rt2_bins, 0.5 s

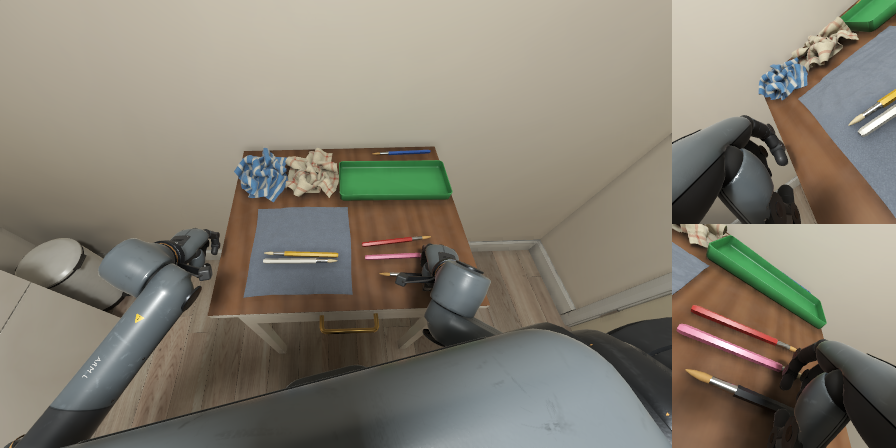R 327 -286 823, -1 -1 -100, 87 -49 0, 11, tips 17 27 108, 26 66 109, 6 44 75, -13 41 66. L 456 209 861, 0 1 -100, -98 18 0, 12, tips 18 -27 107, 26 -66 109, 6 -44 75, -13 -40 66. Base. Head -13 56. Camera 119 -16 1438, 54 -12 -83, -22 -98 0

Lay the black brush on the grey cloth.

0 129 130 116 129 126 128 225 128 128 128 128 128 128 128 128 128 128 128 128 128 128 128 128 128 128 224 128 128 128 128 128 128 128 128 128 128 128 128 128 128 128 128 128
